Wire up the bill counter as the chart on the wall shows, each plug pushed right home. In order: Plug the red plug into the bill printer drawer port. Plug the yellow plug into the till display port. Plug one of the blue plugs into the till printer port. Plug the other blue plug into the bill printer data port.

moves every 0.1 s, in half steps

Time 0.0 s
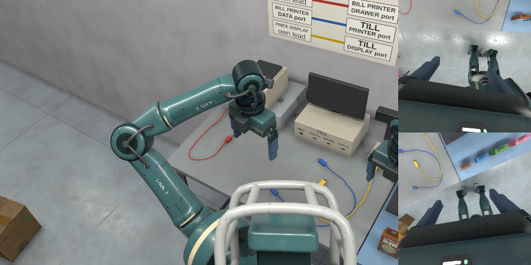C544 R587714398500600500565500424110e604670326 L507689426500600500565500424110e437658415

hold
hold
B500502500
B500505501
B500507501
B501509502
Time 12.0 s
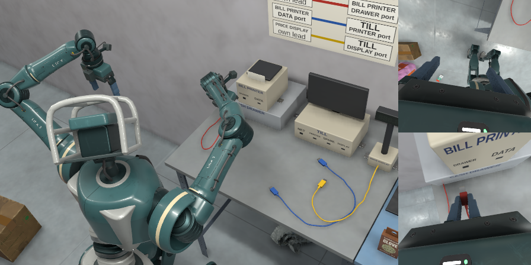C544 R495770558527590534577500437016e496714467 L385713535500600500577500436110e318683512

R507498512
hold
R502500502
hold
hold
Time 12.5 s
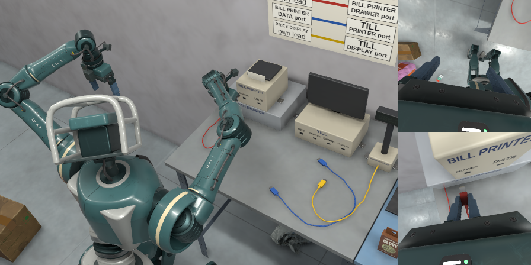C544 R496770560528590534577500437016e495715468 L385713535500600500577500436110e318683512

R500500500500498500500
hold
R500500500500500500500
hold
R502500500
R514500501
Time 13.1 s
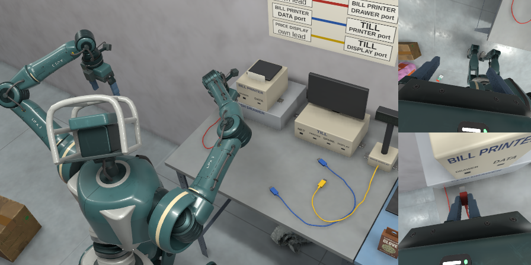C544 R496770560528590534578500437016e495715468 L385713535500600500577500436110e318683512

R526498502500502500500
R528498504
R524500504502502500500
R516500505
R510500505
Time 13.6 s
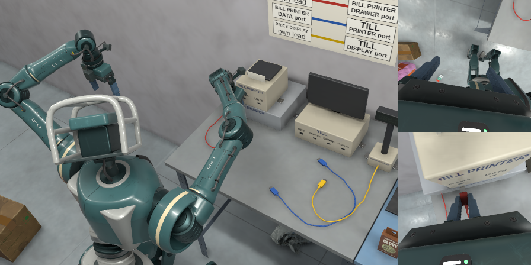C544 R503769561528589535577501436016e496716467 L385713535500600500577500436110e318683512

R505500508
R505500508
R507500508
R509500509
R509500513
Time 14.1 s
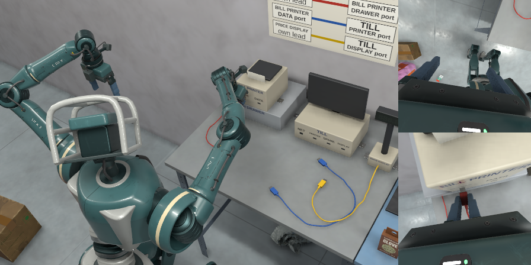C544 R504769563528590535577501436016e494718469 L385713535500600500577500436110e318683512

R513500515
R515500517
R515502519
R515502517
hold
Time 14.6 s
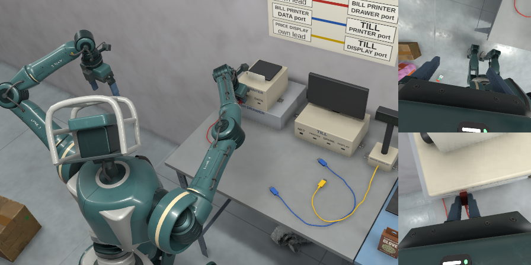C544 R506769565527590533577500436016e490720472 L385713535500600500577500436110e318683512

hold
R504502504
R498502496
R498500496
R498500496
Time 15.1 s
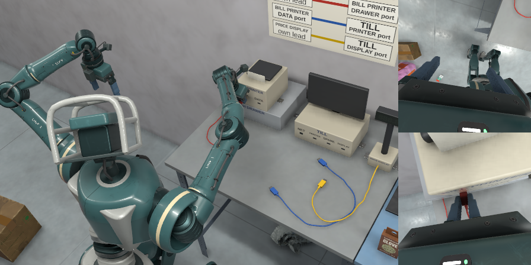C544 R506769565528589535577501436016e493719470 L385714535500600500577500436110e318683512

hold
hold
R498500498498500500512
hold
hold
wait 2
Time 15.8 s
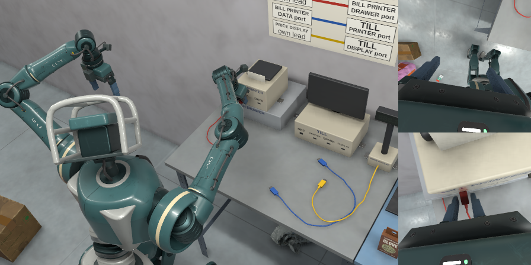C544 R505769565528589535577501436028e492719471 L385713535500600500577500436110e318683512

R493484490500500500512e503478492
R486466475
R491454450
R503454428500502500520
R529472414
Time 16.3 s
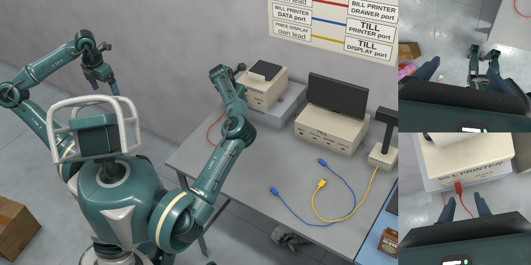C544 R504761555529589535577500436049e500709461 L385713535500600500577500436110e318684512

R548492407
R558502406498502500500e562482412
R558502406e552484410
R558502406498502502500e550494409
R560506406498504502500e546504407
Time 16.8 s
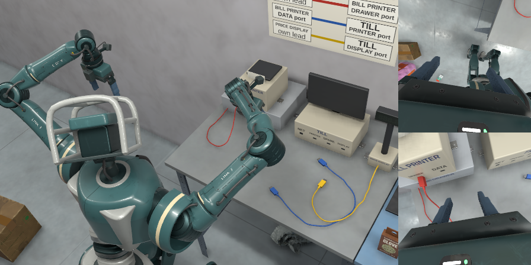C544 R518760528529590534576501435060e517705436 L385713535500600500577500436110e318684512

R558510406e538508407
R558510406e532512406
R558512408500502498500e526516406
R556514408e520522407
R556518408498502500500e514528407
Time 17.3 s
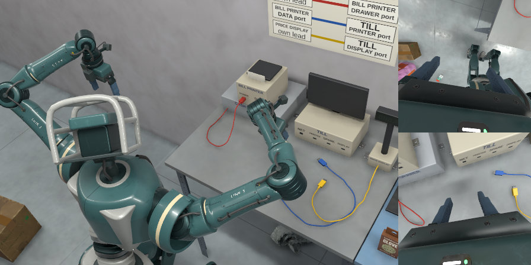C544 R534763502530589534575500433060e525709409 L385713535500600500577500436110e318683512

R556518408e508532409
R556520408498502500500e502536410
R556522408498504500500e496538414
R556524408e490540414
R556524408
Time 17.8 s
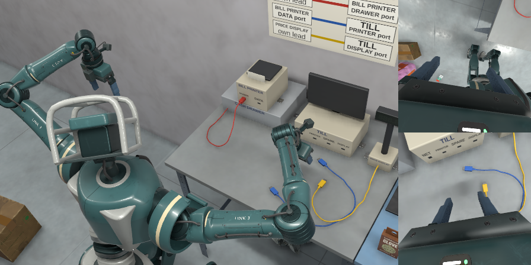C544 R549769477530590532573501432060e525719384 L385713535500600500577500436110e318684512

R557528414498502500500
R553534426
R541540457500502500500
R527540484
R514526499
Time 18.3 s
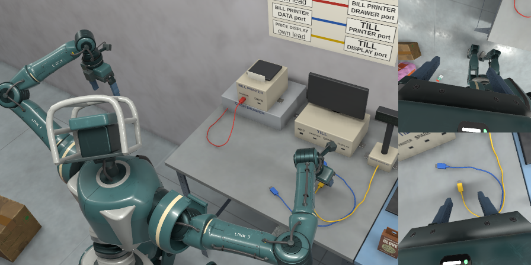C544 R561779461530590532573501431060e522728372 L385713535500600500577500436110e318684512

R506512504
hold
R500502500
hold
hold
hold
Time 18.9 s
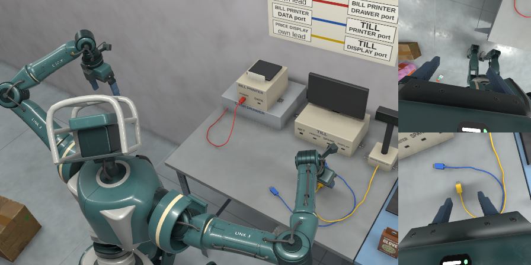C544 R562780461530590532572500431060e522729373 L385713535500600500577500436110e318684512

R501516512498502500467
R499532522
R500544530
R502548530
R506544526
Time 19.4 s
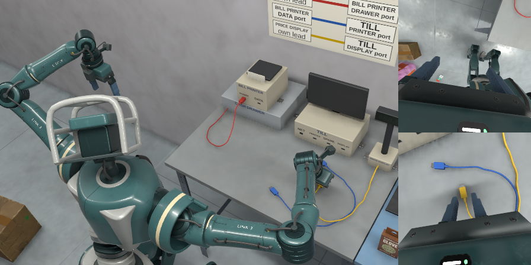C544 R562791468530590530572500430027e525728379 L385713535500600500577500436110e318684512

R507536518
R507530512
R507524510
R504514506
hold
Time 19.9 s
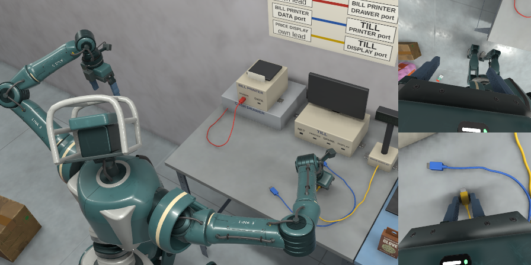C544 R564797470530590531572500430027e526728384 L385713535500600500577500436110e318684512

hold
R500500500500500498473
hold
hold
R500500500
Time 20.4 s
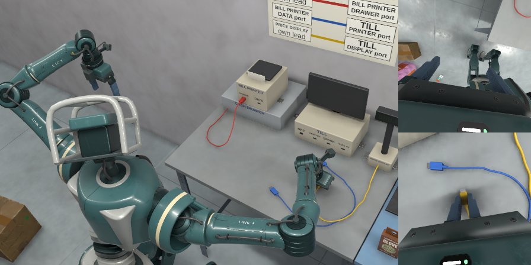C544 R564797470531590531572499430016e526728384 L385713535500600500577500436110e318684512

hold
hold
R500484502
R504470506
R518466525500496502500
R531472548502494502500
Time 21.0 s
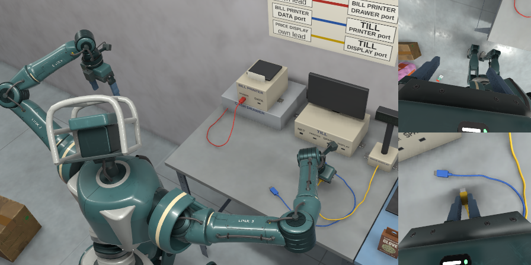C544 R567791474529590532573500432016e527727386 L385713535500600500577500436110e318684512

R542486563500492500500
R544496567500492498500
R540502560502494500500
R533502548502494500500
R529502538
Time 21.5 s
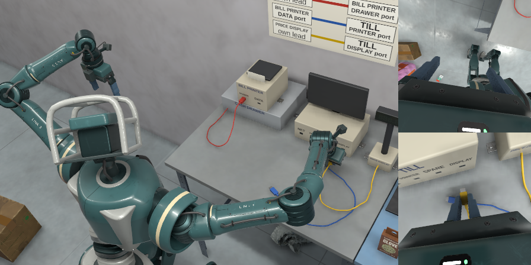C544 R578790490527590534577500436016e529727404 L385713535500600500577500436110e318684512

R522500531
R513500519e498494524
R507500508e499494512
R504498502
hold
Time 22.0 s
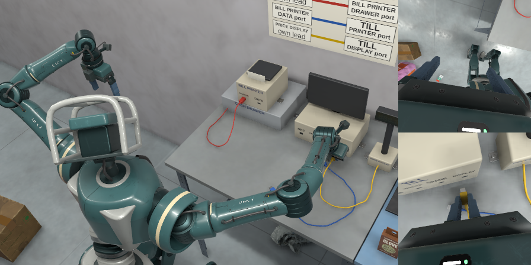C544 R581790494528590534577500436016e529727411 L385713535500600500577500436110e318683512

hold
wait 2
R514500503502500500500
R526498506502498498500
R523498509502498498500
R515496509502500498500
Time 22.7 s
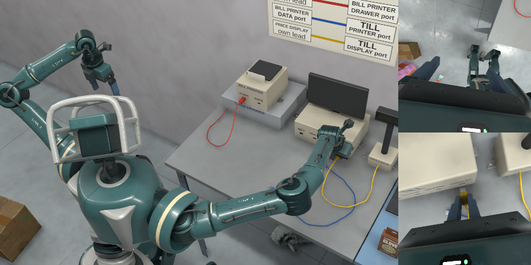C544 R585790495528589535578500437016e529728413 L385713535500600500577500436110e318683512

R510498507
R507500508
R506500506
R507500508
R509500511
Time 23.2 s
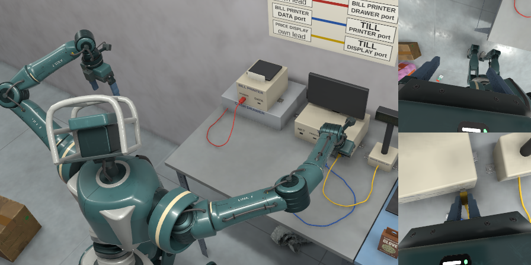C544 R587789497529589535578500437016e529729416 L385713535500600500577500436110e318683512

R511502515
R513502517
R515504519
R513504515
R511504513
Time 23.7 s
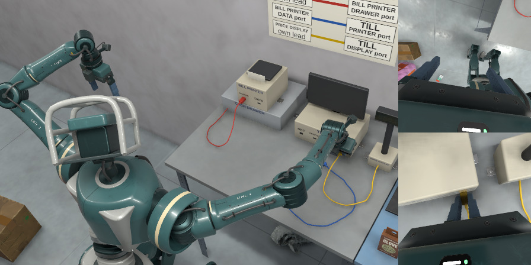C544 R588789498528590534578500437016e528730420 L385713535500600500577500436110e318683512

hold
hold
R504504504
R500504498
R498502496
hold
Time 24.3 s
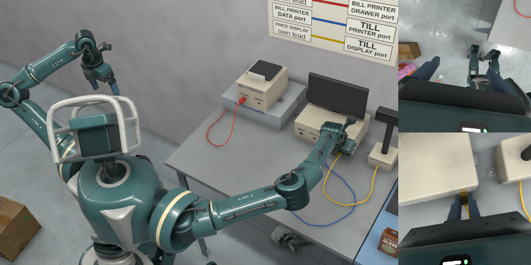C544 R588789498529589536578500437016e529729418 L385713535500600500577500436110e318684512

R498502498
hold
R498502498498500500512
hold
R500502500
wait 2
